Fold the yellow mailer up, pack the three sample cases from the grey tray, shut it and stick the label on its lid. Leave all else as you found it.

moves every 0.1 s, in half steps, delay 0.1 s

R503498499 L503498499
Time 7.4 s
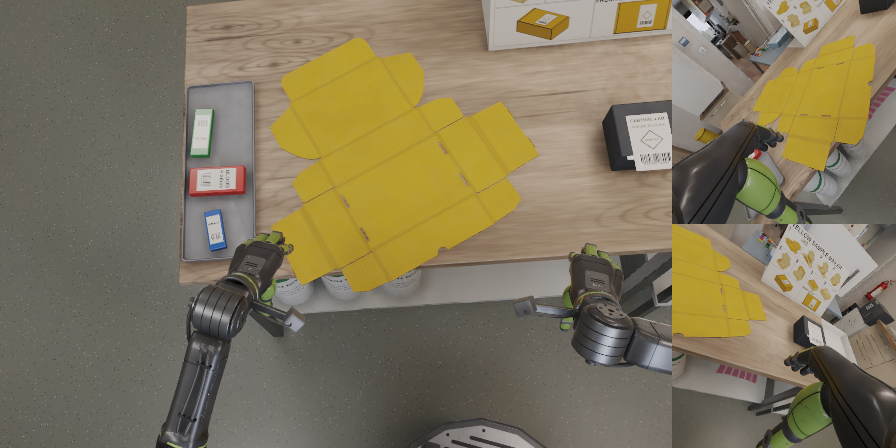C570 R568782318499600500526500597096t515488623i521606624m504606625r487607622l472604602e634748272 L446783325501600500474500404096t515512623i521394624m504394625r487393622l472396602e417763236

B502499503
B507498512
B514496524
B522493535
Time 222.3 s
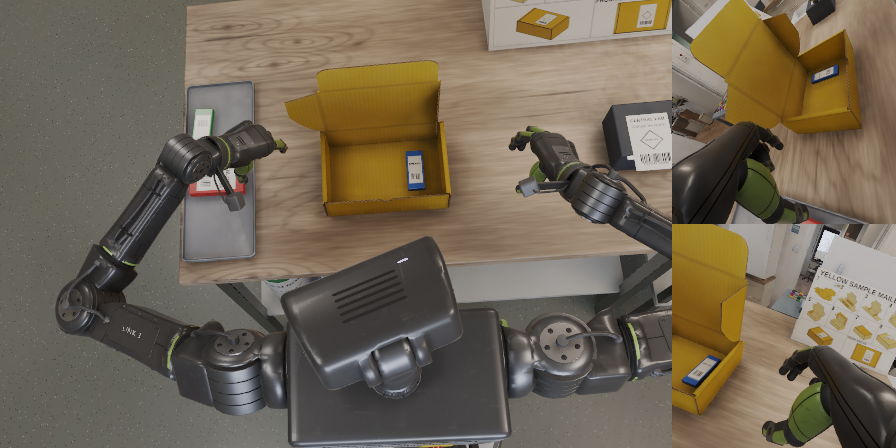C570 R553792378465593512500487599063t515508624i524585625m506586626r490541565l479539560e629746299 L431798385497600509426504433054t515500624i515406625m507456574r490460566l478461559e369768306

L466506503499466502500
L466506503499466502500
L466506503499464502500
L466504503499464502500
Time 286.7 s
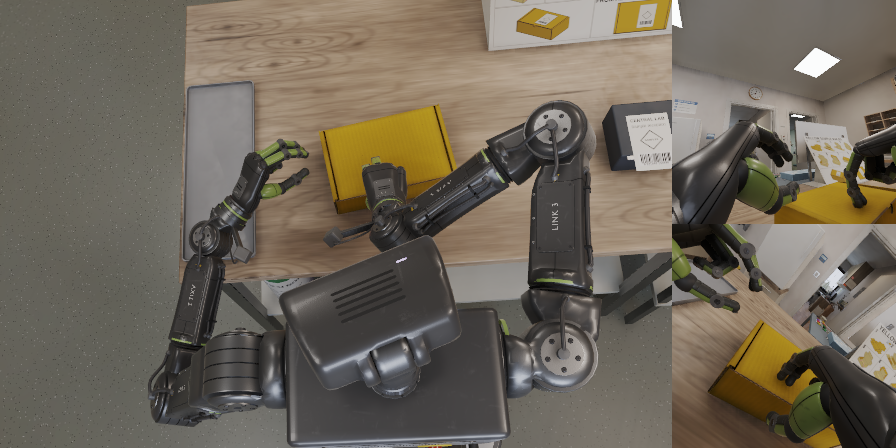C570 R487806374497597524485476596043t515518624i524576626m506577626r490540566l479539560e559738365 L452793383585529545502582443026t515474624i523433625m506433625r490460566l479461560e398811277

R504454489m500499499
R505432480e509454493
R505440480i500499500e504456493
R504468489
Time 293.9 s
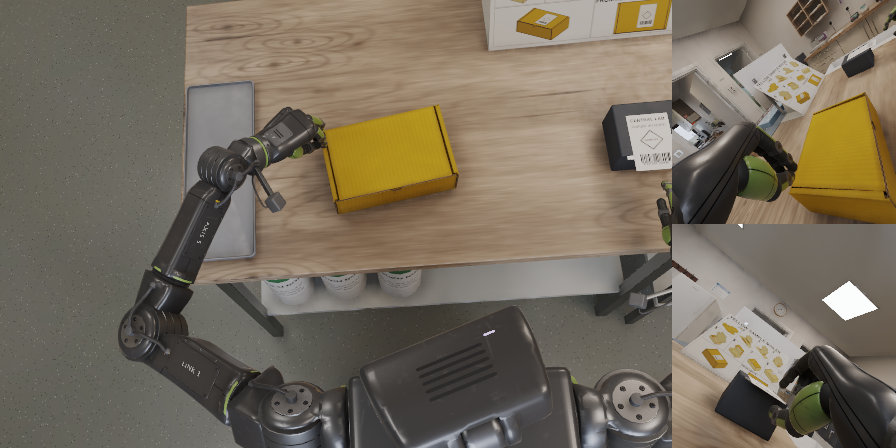C570 R619806367495547588497412547014t515526624i515567626m506543575r490540567l479539560e650748274 L462791392532591528433542439000t515458623i524450625m506451625r490459560l478460555e397772299

R498496499 L498500499
hold
R498496499
hold
R498498499 Lt500497499
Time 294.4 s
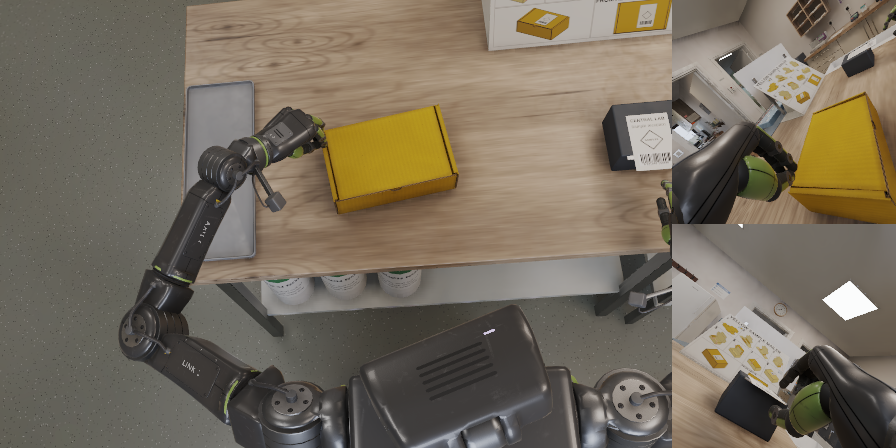C570 R619805367495547588497412547014t515526624i515567626m506543575r490540567l479539560e650748274 L462791392532591528433542439000t515458623i524450625m506451625r490459560l478460555e397773299

R499500502
R497504517
R496510535
R494512541 Lt500498500
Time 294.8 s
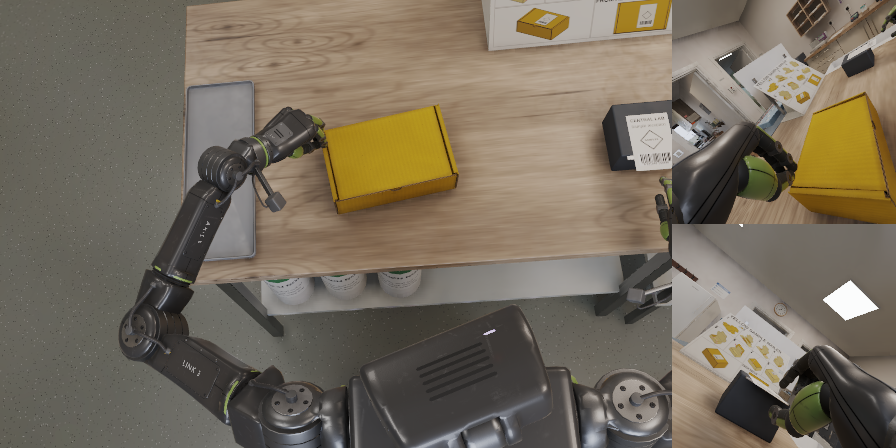C570 R618807372495547588497412547014t515526624i515567626m506543575r490540567l479539560e650750278 L462791392532591528433542439000t516458623i524450625m506451625r490459560l478460555e398773299

R495508539e492514533
R496502530e494514522 L499498497
R497500524e495510516
R497498521
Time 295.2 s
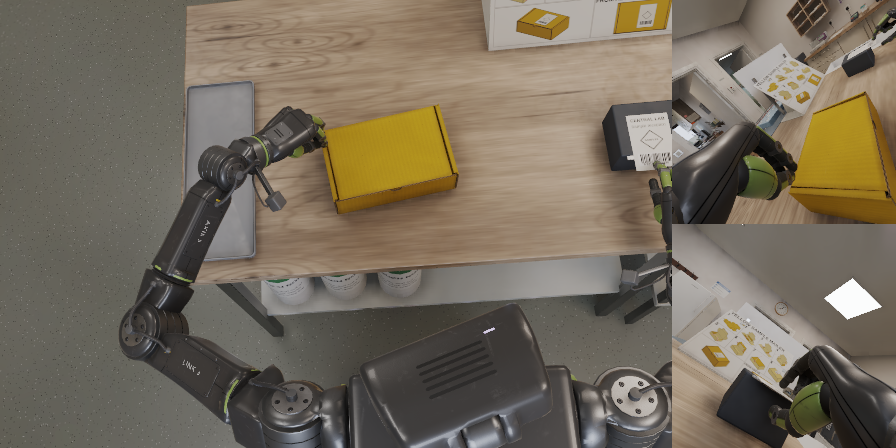C570 R618808379495547588497412547014t515526624i515567626m506543575r490540567l479539560e648752284 L462791392532591528433542439000t516458624i524449626m506451625r490459560l478460555e397772299

R498498520
R497496512
hold
hold
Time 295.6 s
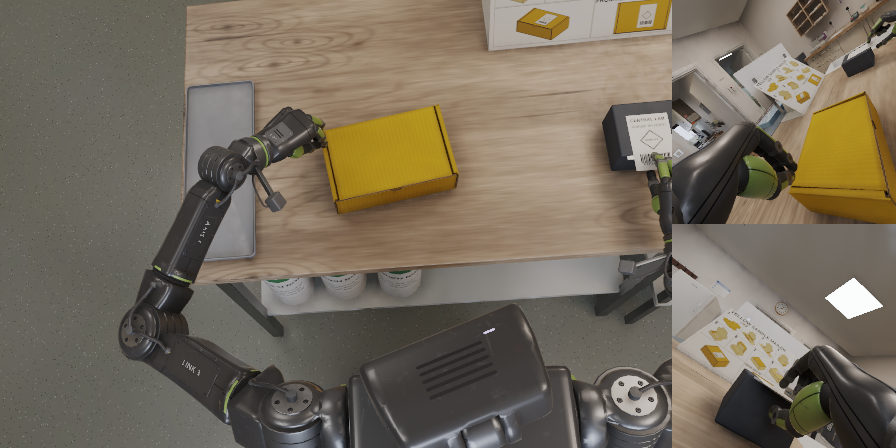C570 R617808383495547588497412547014t515526624i515567626m506543575r490540567l479539560e648753286 L462791392532591528433542439000t516458624i524449626m506451625r490459560l478460555e397772299

L499498497
hold
R501498498
Rt500506500i500494500
hold
Rt500505500i500493500
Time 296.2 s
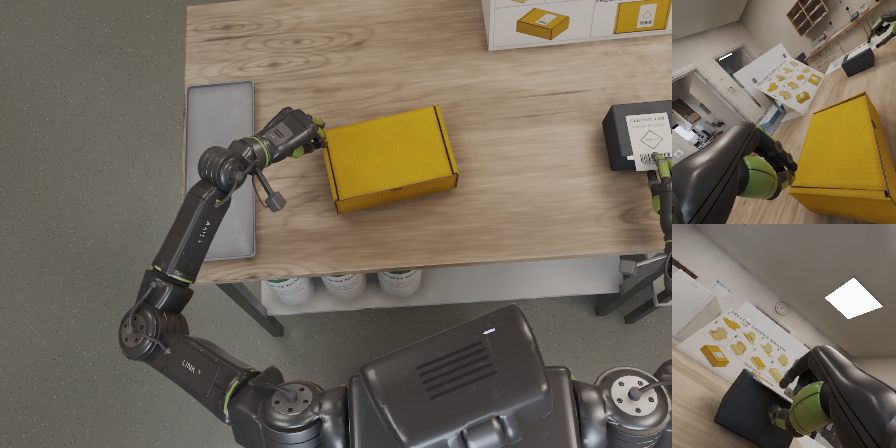C570 R617808383495547588497412547010t515529624i515564626m506543575r490540567l479539560e648753286 L462791392532591528433542439000t516458624i524449626m506451625r490459560l478460555e397773299

Rt500505500i501493500
Rt500504500i501493500
Rt500505500i501493500
Rt500505500i500498499
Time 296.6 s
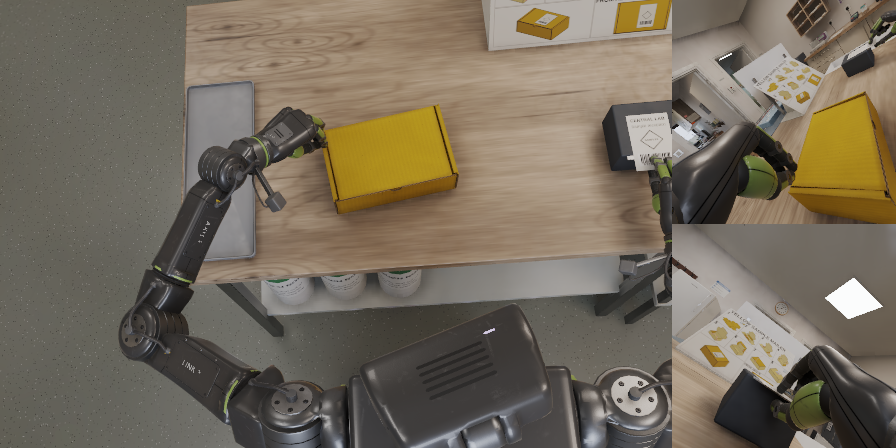C570 R618808383495547588497412547000t515535625i516558627m506543575r490540567l479539560e648753286 L462791392532591528433542439000t516458624i524449626m506451625r490459560l478460555e397773299

Rt500505500
Rt500505500
Rt500501499i501495499m500500499r500500499
Rt501505497i502489497m500500498r500500498l500500498
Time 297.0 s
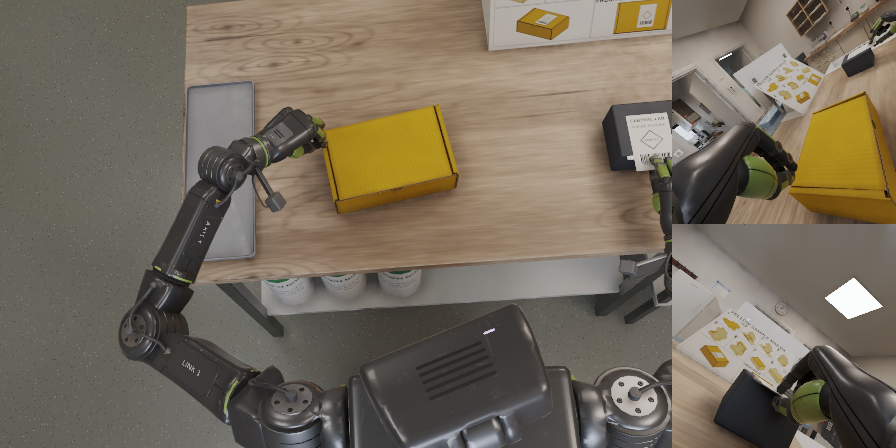C570 R617808383495547588497412547000t515540625i516558626m506543575r490540566l479539560e648753286 L462791392532591528433542439000t516458624i524449626m506451625r490459560l478460555e397773299

Rt501507497i502487496m500500497r500500497
Rt501508497i502487496m500500497r500500497l501500497
Rt501509497i502487495m500500497r500500497
R498498496t501510497i503486495m500500497r500500497l501501497
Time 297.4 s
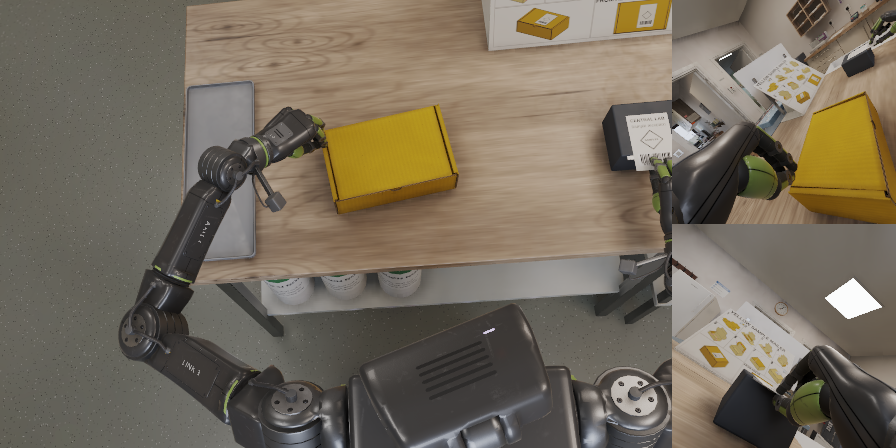C570 R618808383495547588497412547000t515541623i516555626m506544571r490540563l479539557e648753286 L462791392532591528433542439000t516458624i524449626m506451625r490459560l478460555e397773299

R499498497t501511496i503485494m500500497r500500497
R499498497t501512496i503484494m500500497r500501498l500501498
Rt501512495i502483493m500500497r500501498l500501498
Rt501513495i502481492m500501498
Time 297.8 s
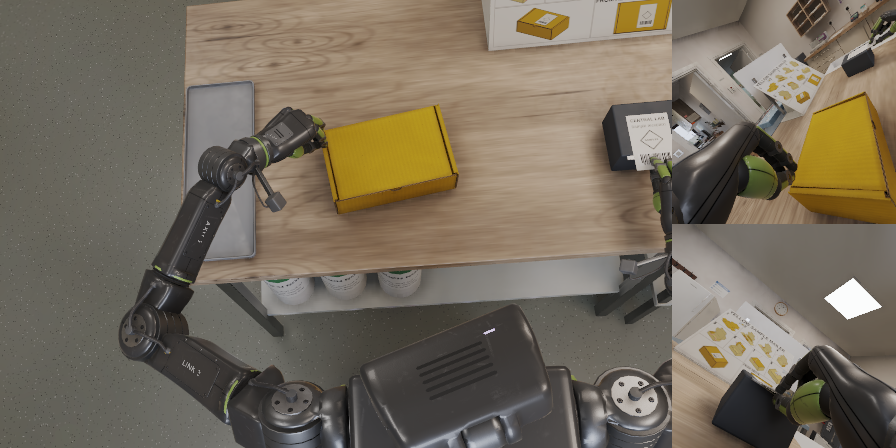C570 R618807383495547588498412547000t516542623i518555626m506544567r490541560l479540554e648753286 L462791392532591528433542439000t516458624i524449626m506451625r490459560l478460555e397773299

Rt501514494i502480491m500501498r500501498
R498494496
R499484495t502516493i503478490m500500499r499501498l500501499
R496468491
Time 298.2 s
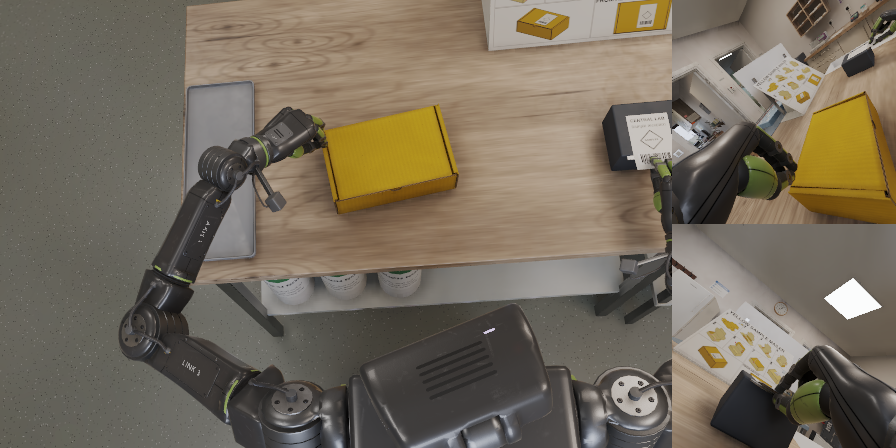C570 R618806383495547588498412547000t516543623i518554626m506545565r490542558l479541553e648752285 L462791393532591528433542439000t516458624i524449626m506451625r490459560l478460555e397773299

R497450489t501517492i502477489m500500498l500500498
R498436485
R495428485r500501499l500500499
R486422485
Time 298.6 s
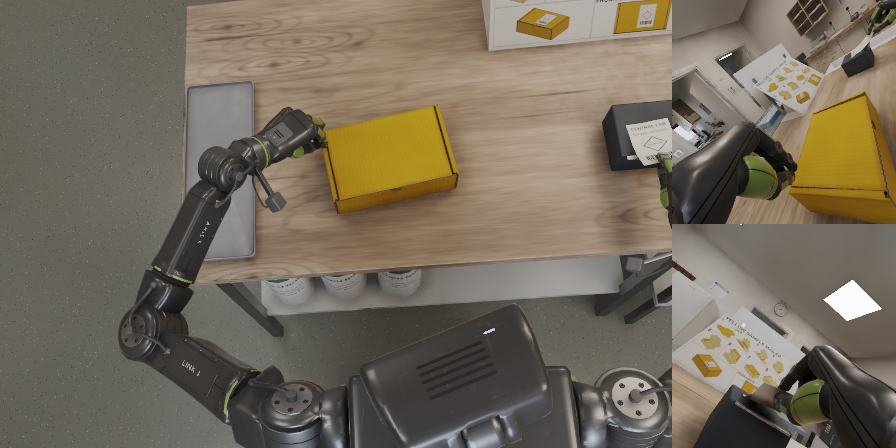C570 R617794380495547588497412547000t516544622i517553625m506545563r490542557l478541551e650748275 L462791392532591528433542439000t516458624i524449626m506451625r490459560l478460555e397772299

R476414479
R474430477
R485464486
hold
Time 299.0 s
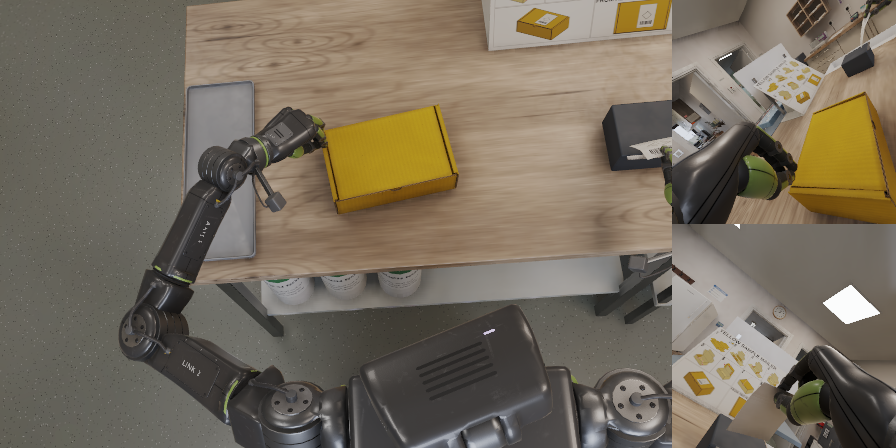C570 R613781376495547588497412547000t515544622i517553625m506545563r490543556l478542551e651745266 L462791392532591528433542439000t516458624i524449626m506451625r490459560l478460555e398773299

hold
hold
Rt503516493
hold
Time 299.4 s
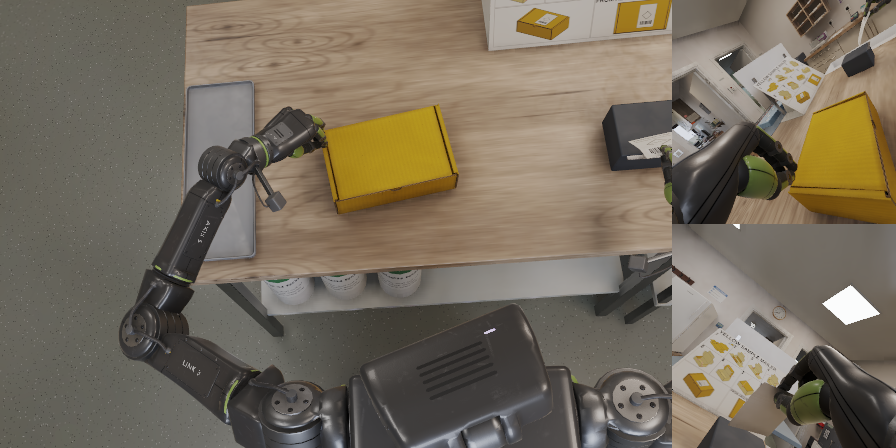C570 R613781377495547588497412547000t516544622i517553625m506545563r490543556l478542551e651745266 L462791392532591528433542439000t516458624i524449626m506451625r490459560l478460555e398773299

R500498496
R500498496
hold
hold
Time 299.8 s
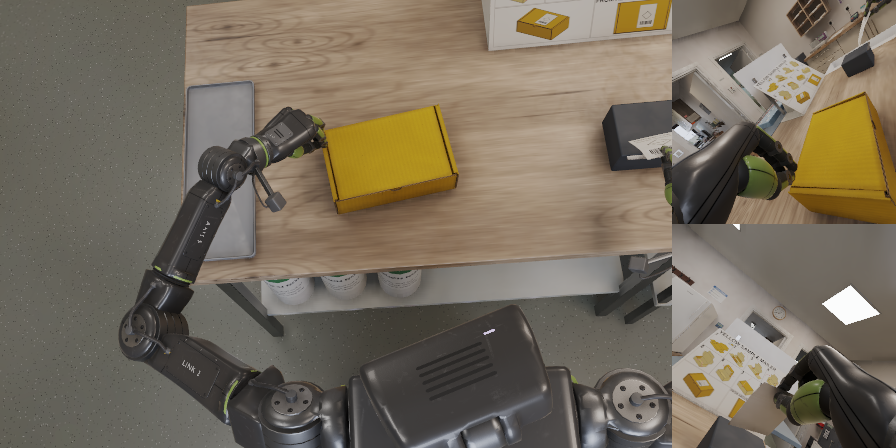C570 R613781376495547588497412547000t516544622i517553625m506545563r490543556l478542551e651745266 L462791392532591528433542439000t516458624i524449626m506451625r490459560l478460555e398773299

R457496505500498500500 L504498500
R414496512502496501500 L508498502
R397496518502494501500 L509500505
R399494517500494500500 L510500503
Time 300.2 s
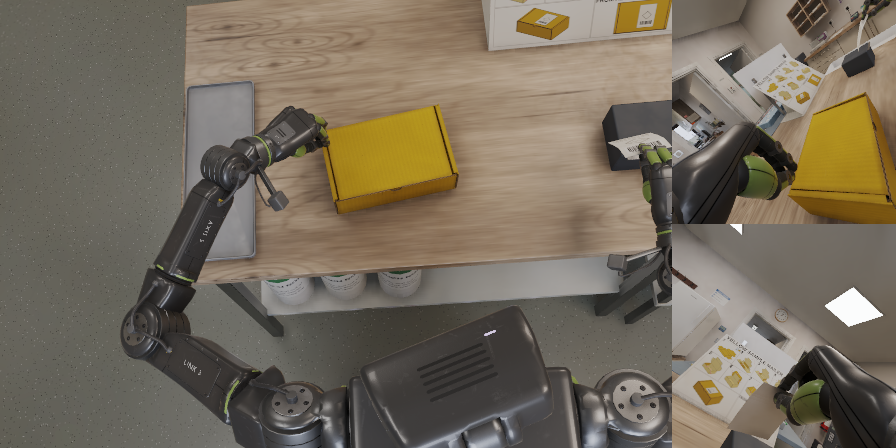C570 R598781379492547588497412547000t516544622i517553625m506545563r490543556l478542551e650747276 L463791393532591528433542439000t516458624i524449626m506451625r490459560l478460555e398773300

R399494514501494498500 L511500502
R400496513501494498500e476518591 L511498502
R399496514500492500500t504516493e470514594 L511498502
R400494515500492500500e464512592 L510498503
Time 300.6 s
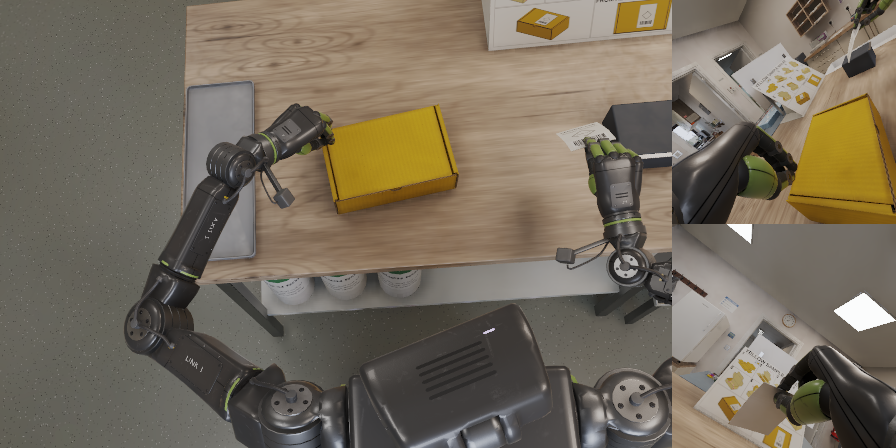C570 R576780383488547588494412546000t516544622i518553625m506545563r490543556l478542551e645751295 L466792394531591528433542439000t516458624i524449626m506451625r490459560l478460555e400773302

R400496515500494500500e454516594 L510498503
R400496515500494500500e446518591 L510498503
R402496516500494500500e440518585 L510498503502500501500
R400494515500494500500e433518581 L511500502
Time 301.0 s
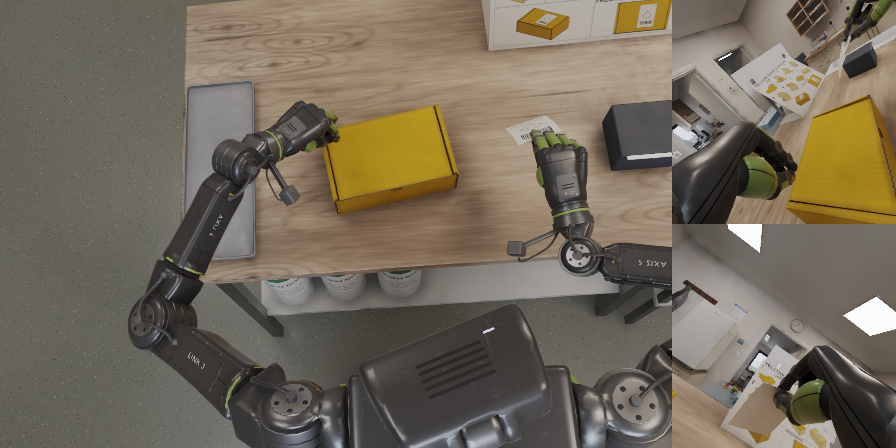C570 R554780387484547587491412546000t516544623i518553625m506545563r490543556l478542551e634755315 L468792396531591528432542439000t516458624i524449626m506451625r490459560l478460555e401774304

R401494514500494500500e431518573 L512498503
R401496514502494501500e427516568 L512500503
R403496515502494501500e421514562 L511498502
R403496515500492500500e422512554 L511498502
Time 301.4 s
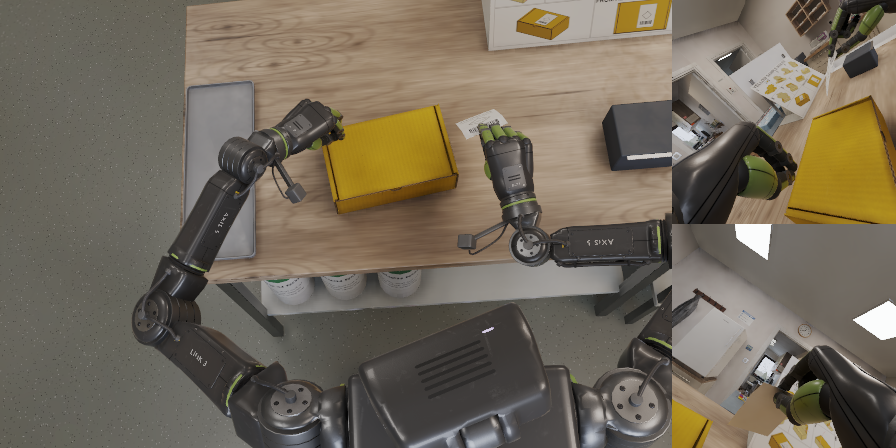C570 R532779391480547586490412546000t516544623i518553625m506545563r490543556l478542551e617759330 L470792397531591528432542440000t516458624i524449626m506451625r490459560l478460555e402774305

R403496515500492500500e419512547 L512498503
R404496513500494500500t504515494i503477489e417510542 L512498503
R409500509500496500500e420514534 L512498503
R416508501500496500500e422518526 L512498503
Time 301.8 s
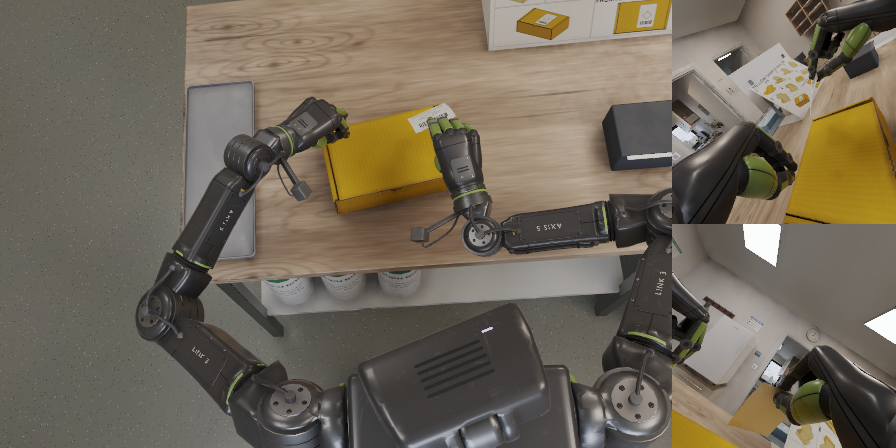C570 R510779394476547585487412545000t516543623i518552625m506545563r490543556l478542551e599761339 L472792398531591528432542440000t516458624i524449626m506451625r490459560l478460555e404774307

R423518492e426522519 L512498503
R436520486e433524511 L512496503
R459522487e456520504
R481520493 L505498499
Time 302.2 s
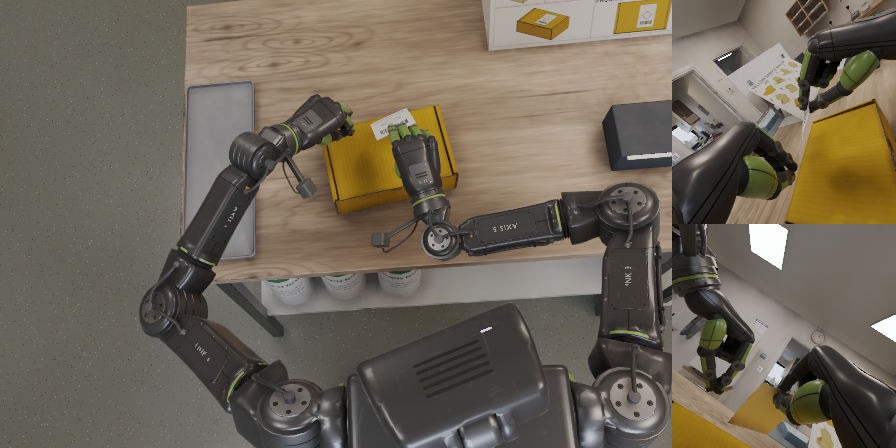C570 R496784392475547584487412546000t516543623i518552625m506545563r490543556l478542551e586766342 L474792399531591528432542440000t516458624i524449626m506451625r490459560l478460555e405775308

R498516496
R503516495 L505500499
R503516490 L514502499
R505516484 L522504502
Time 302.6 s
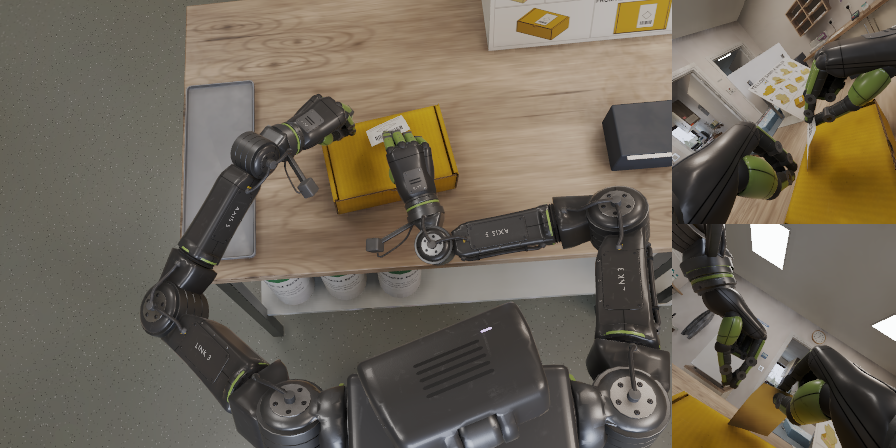C570 R495788392475547584487412546000t516543623i518552625m506545563r490543556l478542551e584769341 L476793399531591528432542439000t516458624i524449626m506451625r490459560l478460555e405775309

R507514481 L528506503
R508514479502500501500 L528506503
R505516480e499510497 L528506503
R504520481e497508498 L526506504
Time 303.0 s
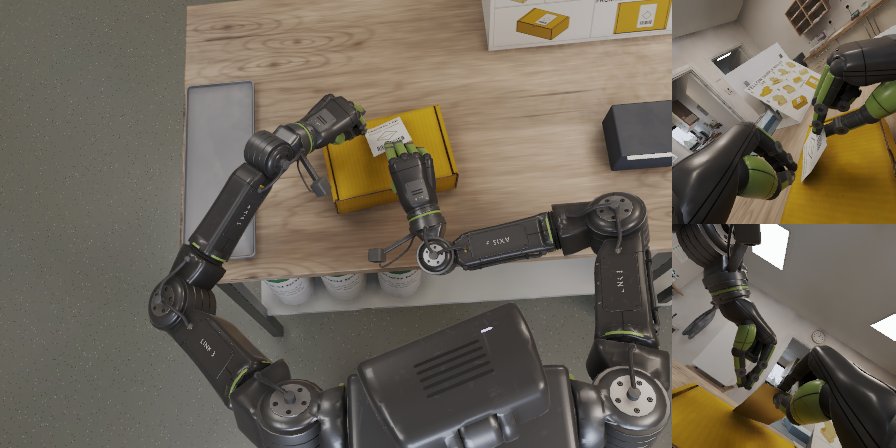C570 R496792388475547585487412545000t516543623i518552625m506545563r490543556l478542551e585771340 L481795400531591528432542439000t516458624i524449626m506451625r490459560l478460555e408776311

R505520484 L527506502
R504520486t505516493 L528506503
R505520487 L528508503
R505520487 L527508505
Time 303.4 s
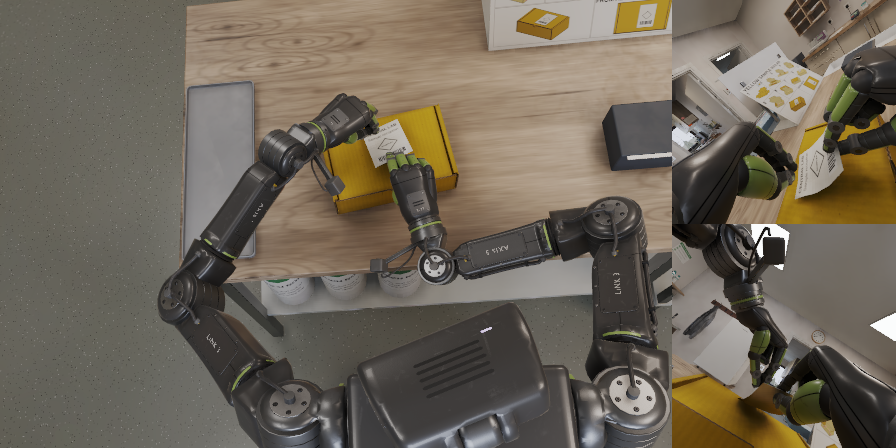C570 R496797385475547585487412545000t516543623i518552625m506545563r490543556l478542551e584774339 L487797401531591528432542439000t516458624i524449626m506451625r490459560l478460555e412778314

R504522489 L527506505
R503520490 L525506501
R502512492 L517512499
R502504497 L508520498
